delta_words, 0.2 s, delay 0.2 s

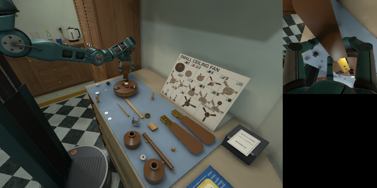R -148 466 985, -12 99 0, 59 7 -80, 72, tips 0 -43 153, 41 24 152, -37 21 153. Base. Camera 566, -1 58 81, 100 2 0

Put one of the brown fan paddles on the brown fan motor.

R right 1 down 3 tipaway 0 close 15t500501500i495497499m501499500 B500500500
